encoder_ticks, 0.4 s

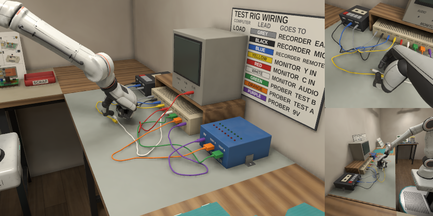R joints 13 8 118 30 46 -47, 568 23 21, -21 39 -89, 98 4 -21, 6, tips 24 47 155, 25 86 157, 9 62 105, -14 58 94, -31 56 84. Torso joints 404. Base. Camera 299 -1013 519, 39 83 -40, 90 -43 0
2201,2141,3396,2385,2574,1515,6,24,47,155,25,86,157,9,62,105,-14,58,94,-31,56,84,404,0,0,2048

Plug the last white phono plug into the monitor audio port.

2188,2164,3410,2431,2539,1491,6,24,46,155,25,86,156,9,62,105,-14,58,93,-30,56,84,404,0,0,2048
